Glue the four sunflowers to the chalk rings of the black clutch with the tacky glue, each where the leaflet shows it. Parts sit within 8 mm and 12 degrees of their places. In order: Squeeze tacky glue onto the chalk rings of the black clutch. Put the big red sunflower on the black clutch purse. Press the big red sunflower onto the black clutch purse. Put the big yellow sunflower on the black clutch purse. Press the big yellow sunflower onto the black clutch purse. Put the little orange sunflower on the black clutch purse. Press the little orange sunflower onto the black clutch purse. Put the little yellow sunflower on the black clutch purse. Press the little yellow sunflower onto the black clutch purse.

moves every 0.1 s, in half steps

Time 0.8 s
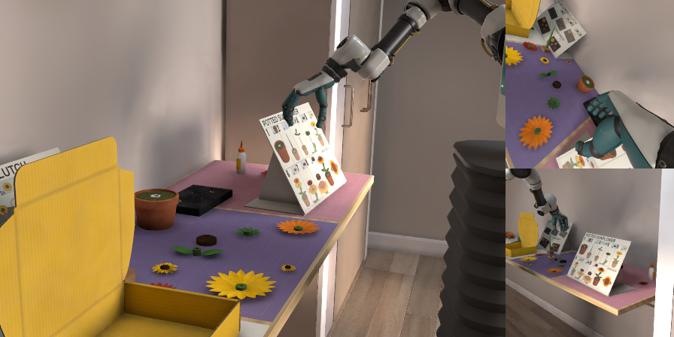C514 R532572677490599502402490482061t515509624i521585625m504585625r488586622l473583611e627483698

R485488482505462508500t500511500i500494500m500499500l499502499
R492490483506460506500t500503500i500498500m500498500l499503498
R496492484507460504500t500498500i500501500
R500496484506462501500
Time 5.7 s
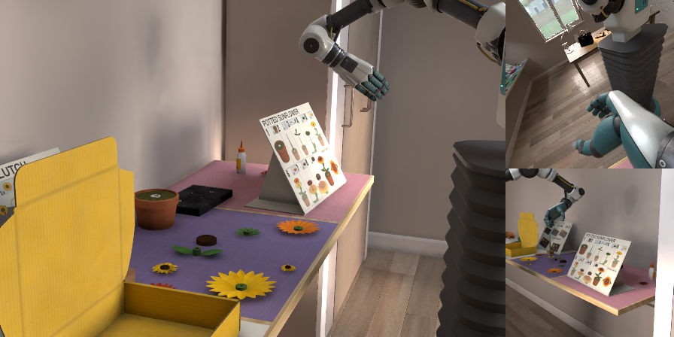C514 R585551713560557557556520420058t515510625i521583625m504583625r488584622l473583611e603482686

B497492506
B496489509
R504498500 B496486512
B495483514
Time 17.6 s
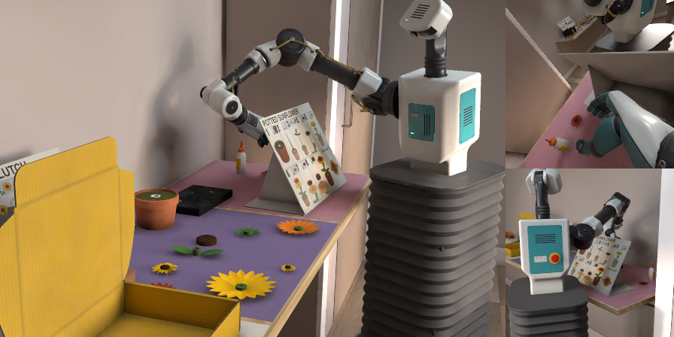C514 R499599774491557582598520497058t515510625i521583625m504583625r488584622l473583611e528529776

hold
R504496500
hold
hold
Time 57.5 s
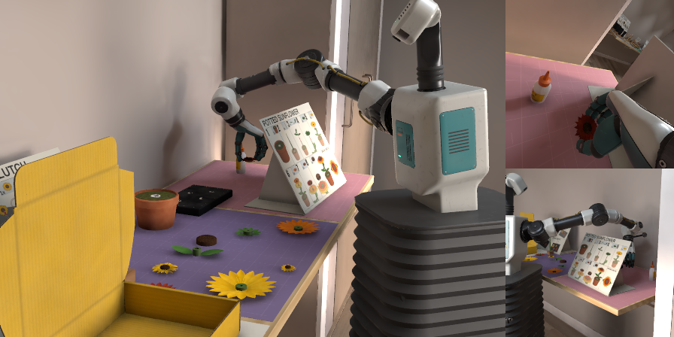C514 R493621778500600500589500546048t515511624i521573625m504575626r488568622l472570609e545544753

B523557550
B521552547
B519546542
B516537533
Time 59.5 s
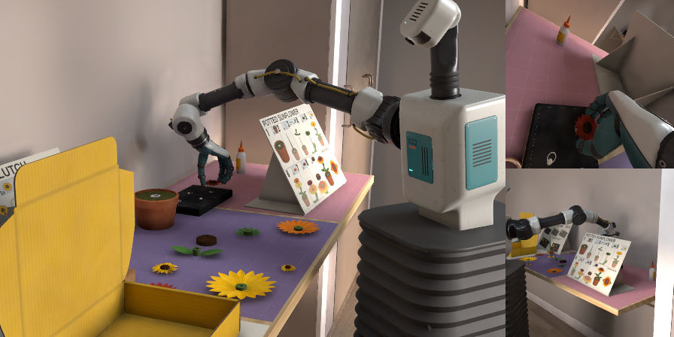C514 R469629730500600500580499560048t515511624i521573625m504574625r488568622l472570609e521548702

R495532511
R500522504
R503510499
R505502499
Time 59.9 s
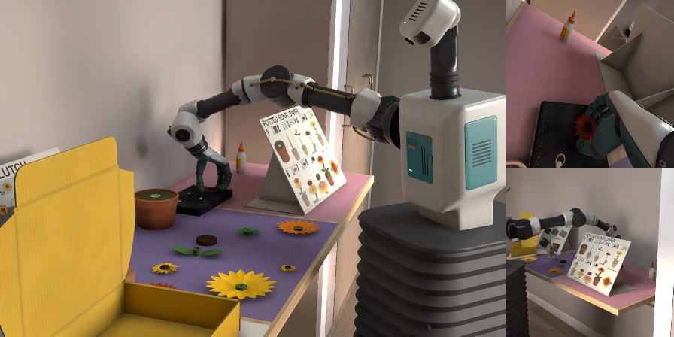C514 R468634731500600500580500561048t515511624i521573625m504574625r488568622l472570609e518551700

hold
Rt499504500m500498500
Rt500502500i500499500m500499500
Rt500499500i500501500m500501500r500501500l500501500
Rt500497500i500504500m500504500r500504500l500504500
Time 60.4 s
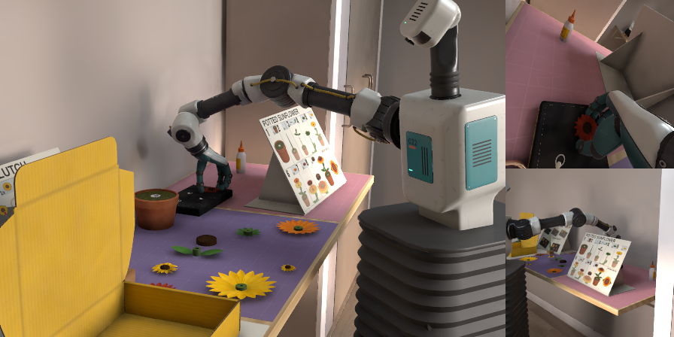C514 R468634731500600500580500561049t515510624i521574625m504575625r488568622l472570609e519551700

Rt500495500i500506500m500506500r500506500l500506500
Rt500492500i500513500m500513500r500515500l501516500
Rt500497500m500514500
Rt500501500m500512500r500512500
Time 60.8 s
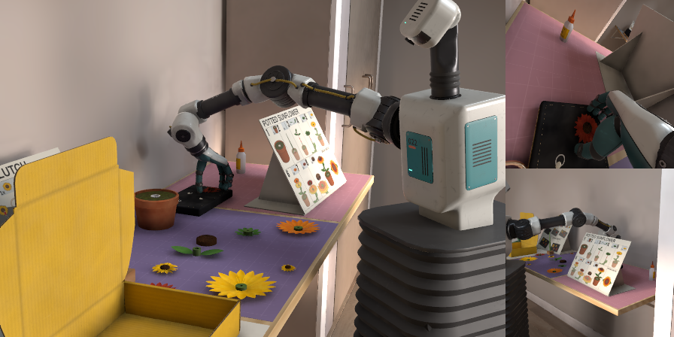C514 R468634731500600500580500561068t515503624i522586625m504587625r488582622l473586609e519551700

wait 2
R504496498
Rm500499500l500501500
Rm500498500
Rm500497500
R504492498t500498500i499502500m500499500r500502500l500502500
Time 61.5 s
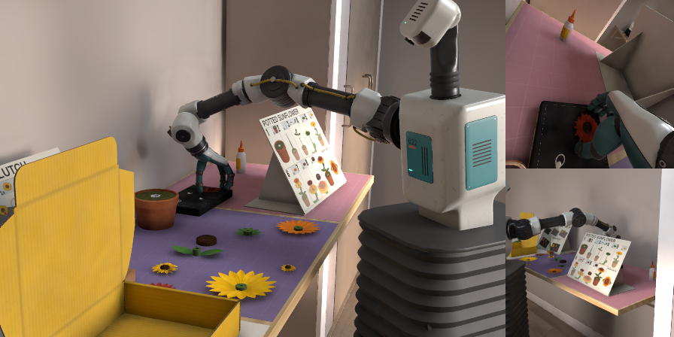C514 R468634731500600500580500560069t515506624i522588625m504591625r488588622l473589609e519551700

R504486498l500502499
R504476500m500499500l499502499
R504466500
R504458490499504502500t500502500i500499500r500496500l499500500
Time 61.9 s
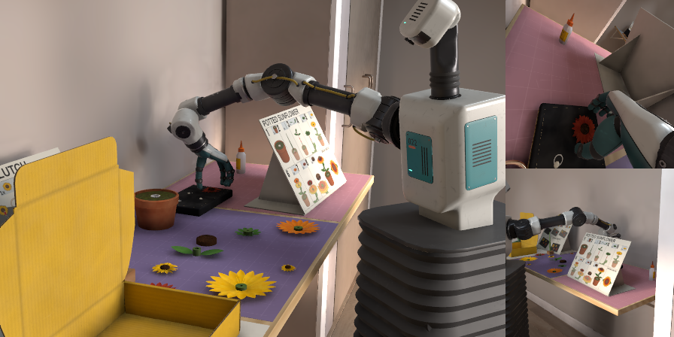C514 R468630731500600500580500560071t515504624i521589625m504590625r488590622l473588610e520550701

R504454474498508503500t500506500i500497500m500499500
R504456451497516505500t500504500i500496500m500495500
R503464427496524507500t500505500m500498500
R506472410495530509500t500500501m500497500l500499500
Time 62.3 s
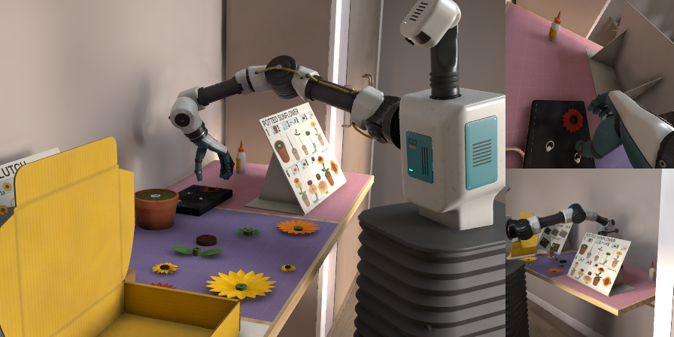C514 R468622722496600498586504552063t515509624i521586625m504587625r488586622l473586610e521544701

R511474406496532507500t500499500
R515470406495532504500l500499500
R520466409496532502500l499506498
R523468420497528501500
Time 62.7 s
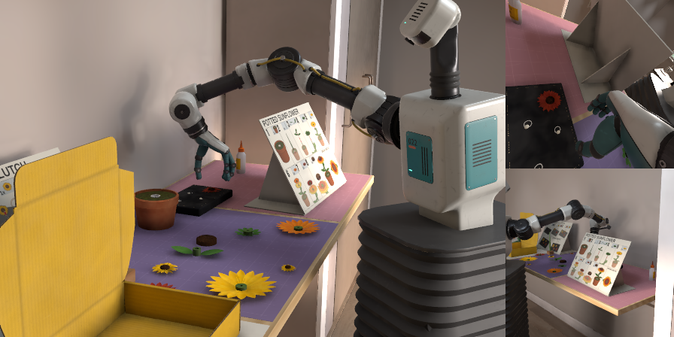C514 R470617703492600497595508531063t515508624i521586625m504586625r488586622l474581611e523539700

R521472438498522499500
R517480461497514498500
R509490482
hold
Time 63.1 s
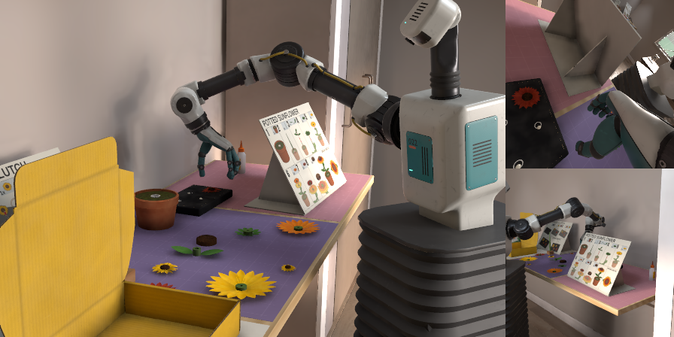C514 R473613694493600497598508520063t515508624i521586625m504586625r488586622l473584610e524536700

hold
hold
hold
B504504498
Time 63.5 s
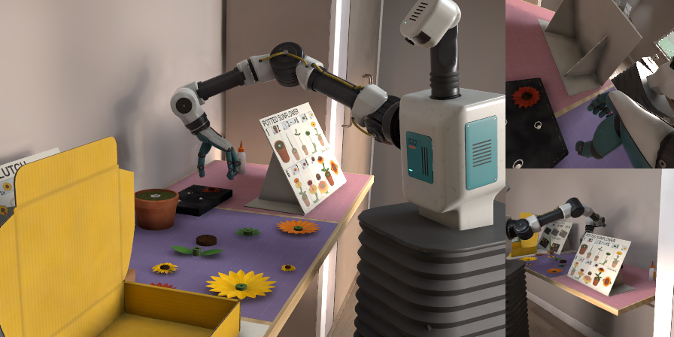C514 R473613694493600496598508520063t515508624i521586625m504586625r488586622l473584610e524536700

B510510494
B517518490
B524525487
B531531484
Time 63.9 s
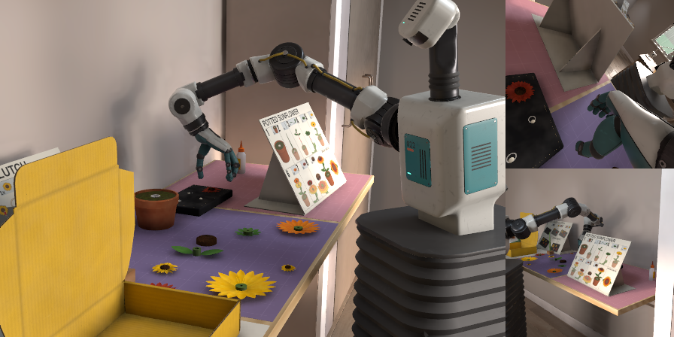C514 R472613687492600497598508517063t515508624i521586625m504586625r488586622l473584610e523536693

B537536481
B541541478
R501498498 B544544476
B547547474
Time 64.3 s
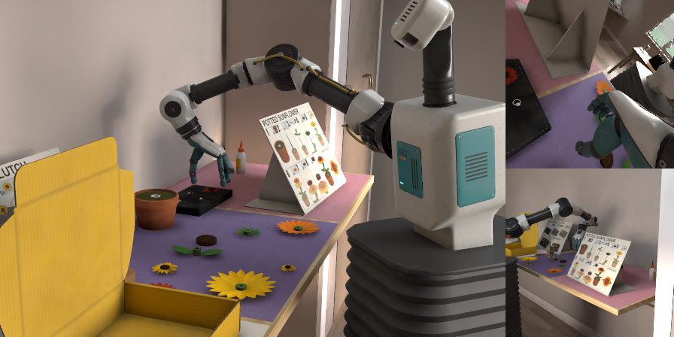C514 R469613673492600497599508510063t515508624i521586625m504586625r488586622l473584610e520536676

B548548474
B548547475
B547546475
B545545475
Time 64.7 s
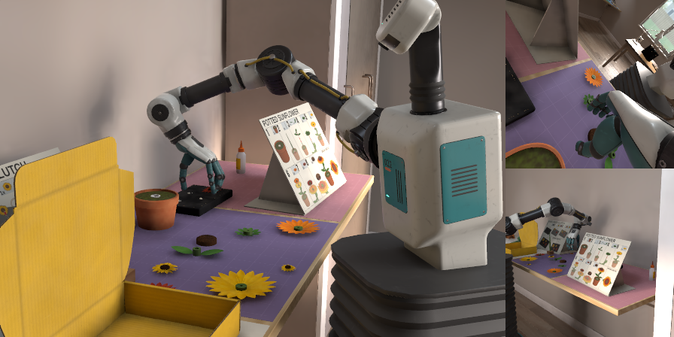C514 R463613657492600498600508502063t515508624i521586625m504586625r488586622l473584610e515536655

B541541477
B537537480
B531531483
B525525486
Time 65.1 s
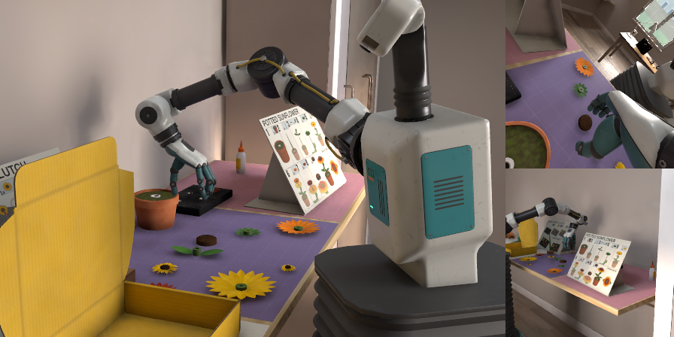C514 R459613645492600498600508496063t515508624i521586625m504586625r488586622l473584610e510536640

B518519490
B511511494
hold
hold
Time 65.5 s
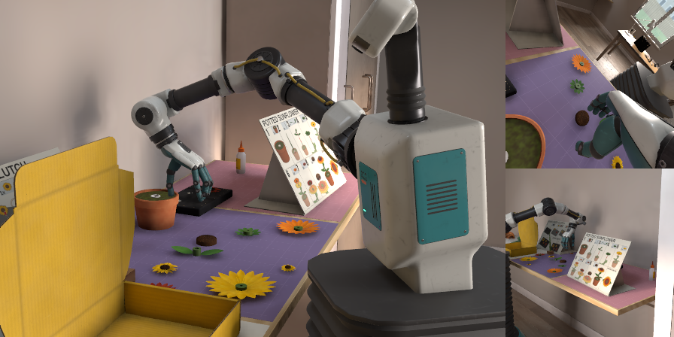C514 R457613642492600498600508495063t515508624i521586625m504586625r488586622l473584610e508536635

hold
hold
hold
hold
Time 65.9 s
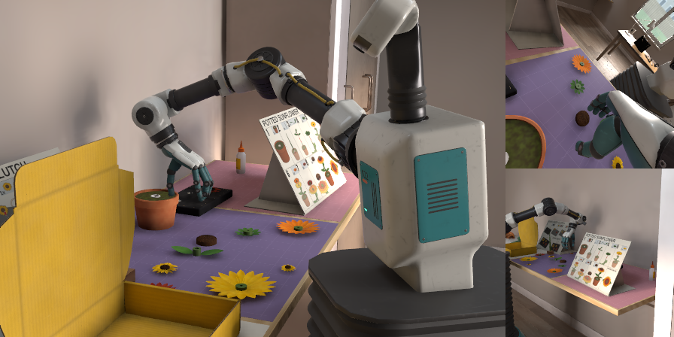C514 R457613642492600498600508495063t515508624i521586625m504586625r488586622l473584610e508536635

hold
hold
R495500478499506502500
R487504452498512503500
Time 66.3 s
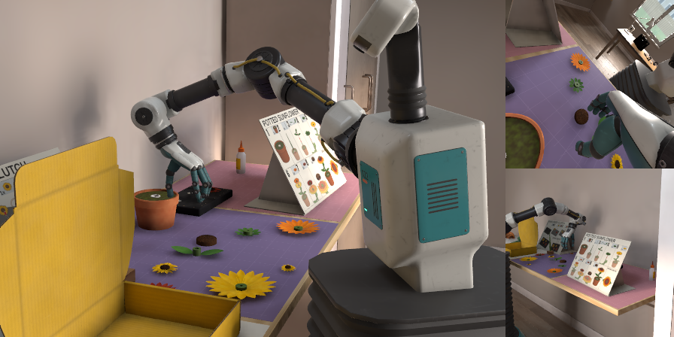C514 R456614640491600498599508492063t515508624i521586625m504586625r488586622l474584610e507536635

R479510426500518504500
R477514411498522503500
R478516402497528501500
R483518401497530501500
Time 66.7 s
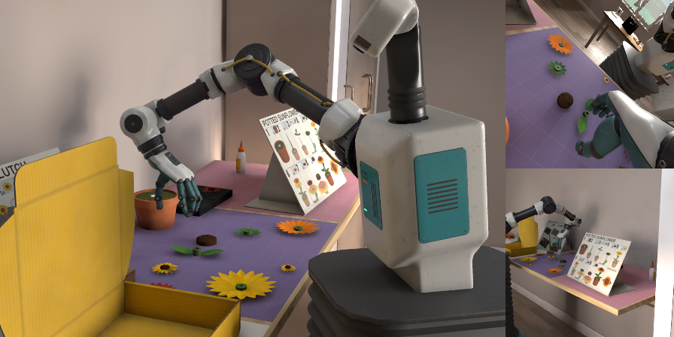C514 R452617621490600499596509475063t515508624i521586625m504586625r488586622l474584610e502534628

R488520401497532498500
R492522401496534495500
R496522404497534493500
R498520407498534492500
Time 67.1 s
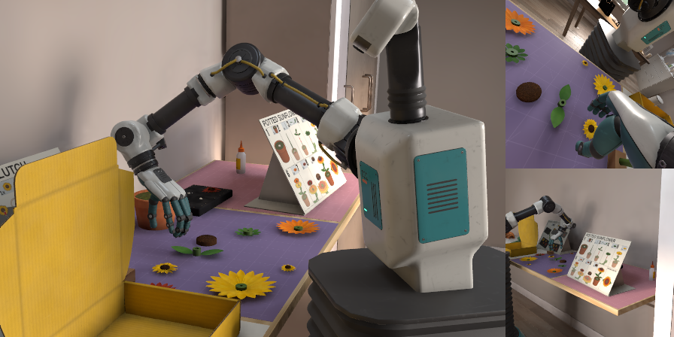C514 R450623602495600500588505453063t515508624i521586625m504586625r488586622l474584610e495533621

R500516423498530492500
R503514441499524495500
R504510458498518496500
R505504473499510497500
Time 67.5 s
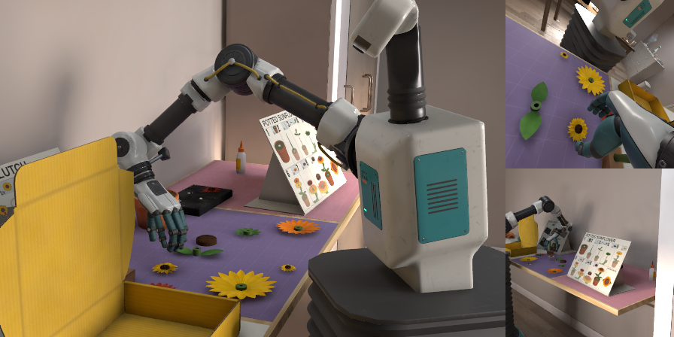C514 R450626591499600500580501439063t515508624i521586625m504586625r488586622l474584610e491533616

R504500486499506497500
R503498495500502500500
hold
hold
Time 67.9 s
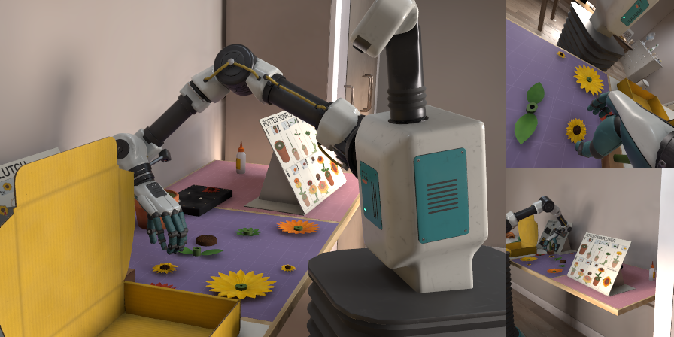C514 R451626590500600500579500438063t515508624i521586625m504586625r488586622l474584610e491533615

hold
R501514498
R500534496
R500546496
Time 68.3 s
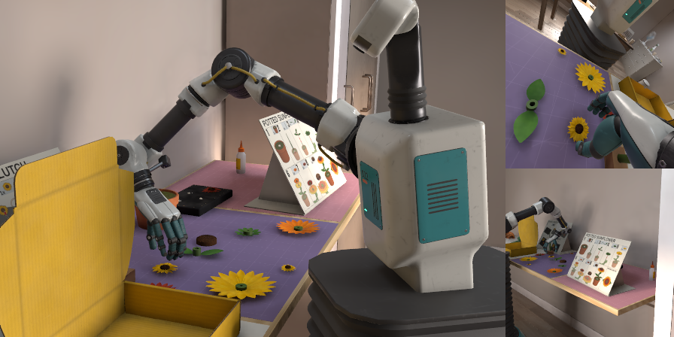C514 R451631589500600500579500438063t515508624i521586625m504586625r488586622l474584610e490535614

R501544498
R503536499
R503526499
R503516499
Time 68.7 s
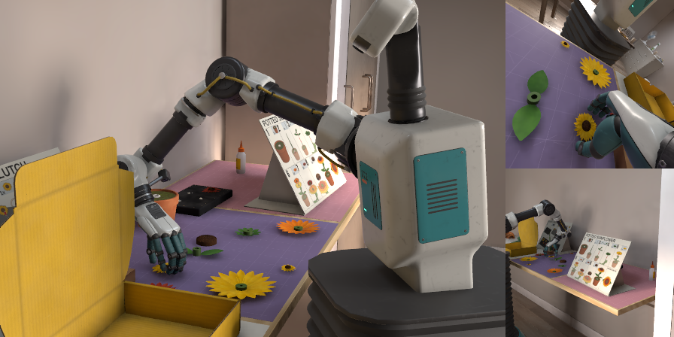C514 R450639589500600500579500438063t515508624i521586625m504586625r488586622l474584610e487539613

R504508498
hold
hold
R501498498500500500500t500506500i500495500m500495500r500495500l499502499
hold
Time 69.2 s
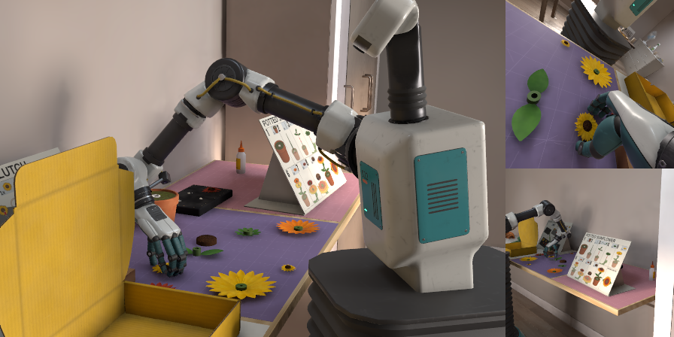C514 R451640589500600500579500439061t515509624i521584625m504584625r488585622l473584611e486540612

Ri500495500r500495500l499502499
Rt500505500i500495500m500496500r500495500l499503498
Rm500496500r500495500l499503498
Rt500505500i500495500m500496500r500495500l499503498
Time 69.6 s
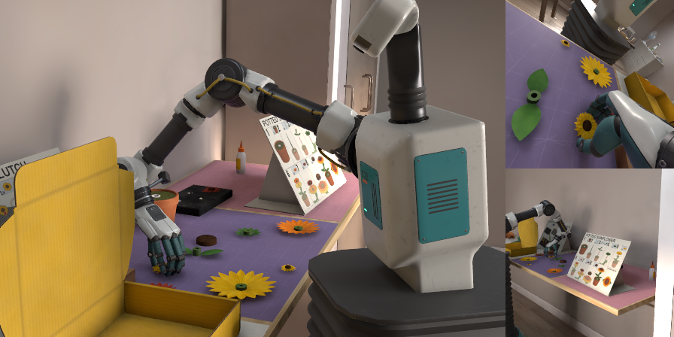C514 R450639589500600500579500439051t515513624i521580625m504579625r488578622l473583611e486540612

R503500499t499500500i500495500m500501500r500495500l499508498
Ri500499500r500494500
Rt500505500i500499500m500499500r500499500
hold
